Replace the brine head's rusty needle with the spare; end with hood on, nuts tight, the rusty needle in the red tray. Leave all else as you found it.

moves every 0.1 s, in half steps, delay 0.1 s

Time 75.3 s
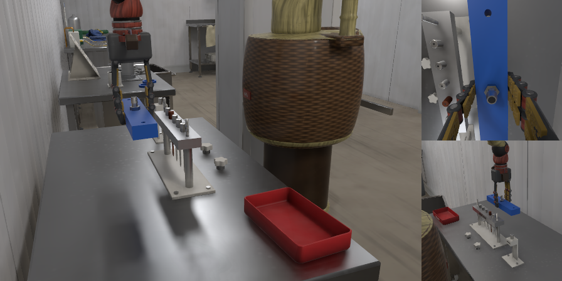C519 R455560469501600501405501468051e509412522

R477600496
R483600498
R492592500
R497578500499500501519
R501550501
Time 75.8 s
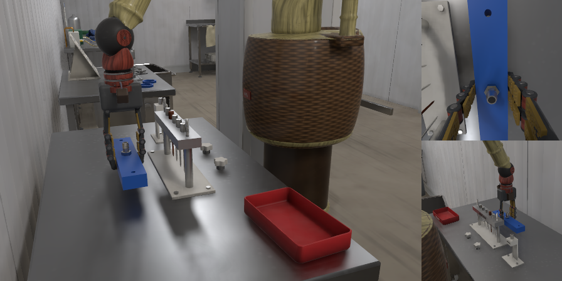C519 R450586467501600500405501468051e500434515

R503524503
R503504503
hold
hold
hold
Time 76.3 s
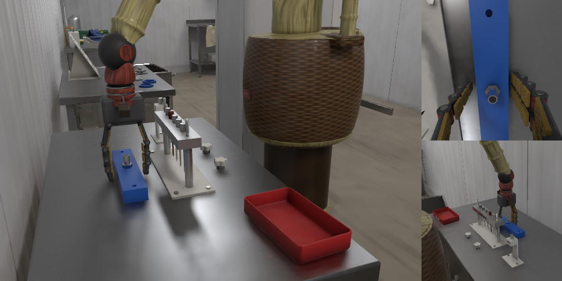C519 R450592467500600500405500468070e498440514

hold
hold
R500472503
R502444504500500500460
R503414503499500501460
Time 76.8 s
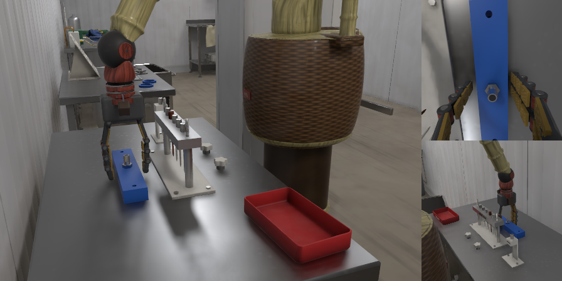C519 R450591467501600500405501468070e498439514

R506402505500500500460
R506392505
R510392509
R515392513501500499463
R522394517
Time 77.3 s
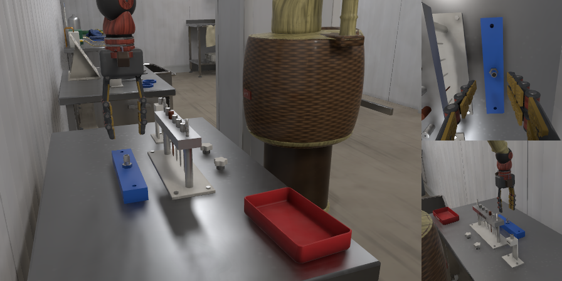C519 R452563468500600499405499468053e505420520

R528396523
R538402529
R552412538
R563432546
R572470554
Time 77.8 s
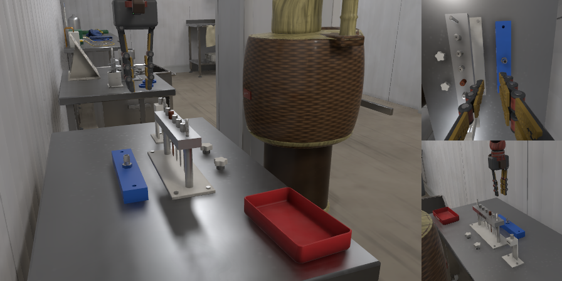C519 R459540474499600499405499468028e517400530

R574512555
R556546542
R534562525
R516554512
R507534507500502500500
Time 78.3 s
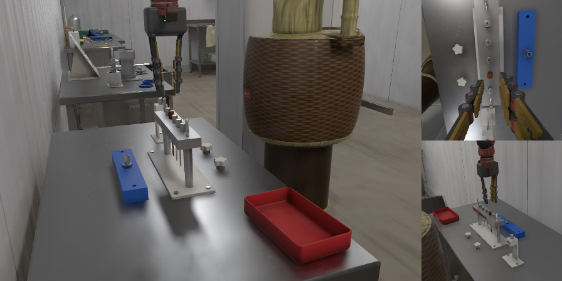C519 R475547486500600500405500468028e523395534

R503512505
hold
hold
hold
R501522501
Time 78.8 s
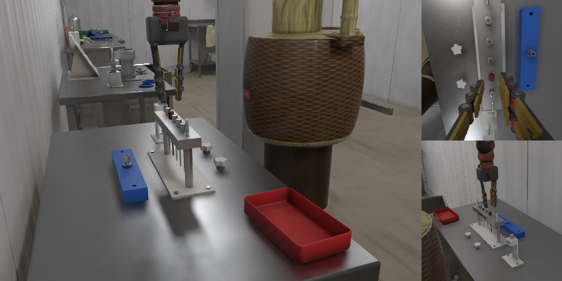C519 R476550486500600500405500468028e522397533

R501544501500500500472
R503554503
R501542501
R504524504
hold
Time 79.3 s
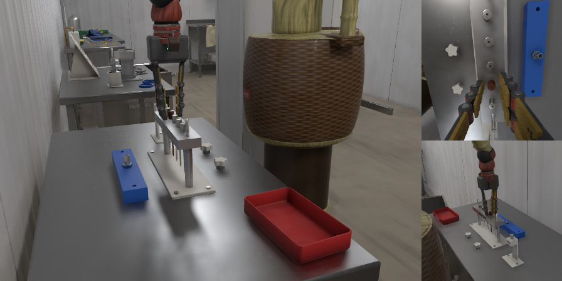C519 R476561486500600500405500468027e518404529

hold
hold
hold
hold
hold
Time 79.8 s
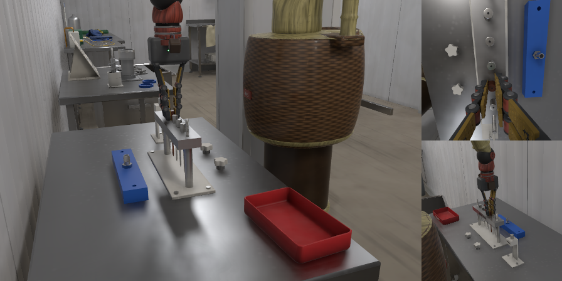C519 R476561486500600500405500468011e518404529

R501474501
R501448501
R502424504
R502412504
R502404504
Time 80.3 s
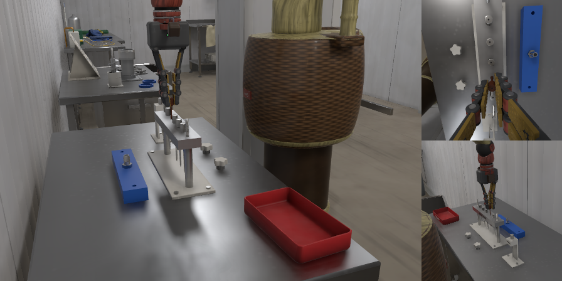C519 R476550486500600500405500468011e521399532

R504404501
R511408491491500495500
R523416475480500493500
R544450454471502490500
R563486433470502489500
